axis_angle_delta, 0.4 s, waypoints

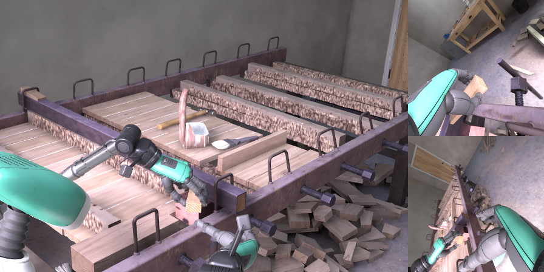R 506 -282 271, 39 92 -5, 84 -38 -38, 96, tips 15 -12 123, 21 106 124, 4 106 125, -13 107 122, -28 104 102. L 636 -28 176, 26 -5 -96, -51 84 -19, 35, tips 22 -53 119, 22 -105 123, 3 -100 127, -9 -32 71, -20 -33 66. Camera -205 -883 869, 67 63 -39, 69 -72 3

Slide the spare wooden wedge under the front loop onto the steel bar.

right position: 0.0 0.0 0.0
left position: 9.1 -10.2 0.2; rotation: -0.07 0.06 1.00 21.7; gripper: 2.0; thumb: 0.1 -2.0 -1.3; index: 0.0 1.3 0.3; middle: 0.0 1.3 0.0; ring: 0.0 0.0 0.0; little: 0.1 0.0 0.0
